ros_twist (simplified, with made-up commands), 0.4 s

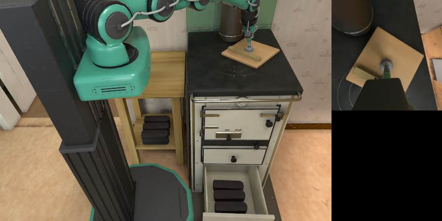R 607 443 860, 21 24 -95, 96 -25 15, 0. Camera 213 -630 1493, -3 74 -68, 100 -3 -8

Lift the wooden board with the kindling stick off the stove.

twist: {linear: {x: -0.009, y: -0.009, z: 0.004}, angular: {x: 0.00, y: -0.01, z: 0.00}}
gripper: {position: 0.000}
